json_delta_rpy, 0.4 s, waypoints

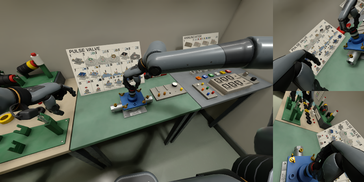R 516 -41 181, 2 -3 -100, 48 88 -1, 19, tips 17 29 123, 25 65 124, 6 65 124, -13 42 57. L 418 242 219, 19 -5 -98, -95 24 -20, 46, tips 17 -4 124, 27 -89 125, 6 -44 75, -13 -40 66. Base. Head -8 45. Camera 131 -11 535, 70 -10 -71, -14 -99 0

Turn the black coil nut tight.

{"right": {"position": {"x": 1.4, "y": 1.3, "z": 1.5}, "rotation": {"roll": 1.2, "pitch": -0.5, "yaw": -39.7}, "grip": 0.05, "thumb": {"thumb_x": 1.6, "thumb_y": 17.5, "thumb_z": -5.5}, "index": {"index_x": -0.9, "index_y": -6.9, "index_z": -2.0}, "middle": {"middle_x": 0.0, "middle_y": -8.1, "middle_z": -3.2}, "ring": {"ring_x": 0.0, "ring_y": 0.9, "ring_z": -0.9}}, "left": {"position": {"x": 0.1, "y": -0.2, "z": 0.0}, "thumb": {"thumb_x": 0.2, "thumb_y": 0.3, "thumb_z": 0.0}, "index": {"index_x": 0.4, "index_y": -0.2, "index_z": 0.0}, "middle": {"middle_x": 0.0, "middle_y": 0.0, "middle_z": 0.1}, "ring": {"ring_x": -0.2, "ring_y": 0.2, "ring_z": -0.5}}, "base": {"forward": 0.1, "left": 0.0, "turn_left": 0.0}, "head": {"pan": -0.1, "tilt": 0.0}}
